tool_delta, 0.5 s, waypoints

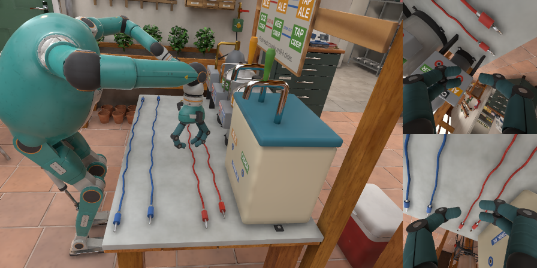R -2 472 740, -2 99 -11, 80 8 59, 29, tips 0 -23 130, 12 23 131, -12 23 131. L -25 476 1439, 79 61 -10, -30 52 80, 28, tips 0 23 130, 12 -22 131, -12 -22 131. Base. Camera 1359, 4 49 87, 100 -8 0

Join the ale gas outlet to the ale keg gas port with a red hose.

R425482528500497527499t500499500i500500500m500500500 L488530502447510452499i500500500m500500500 B500500500
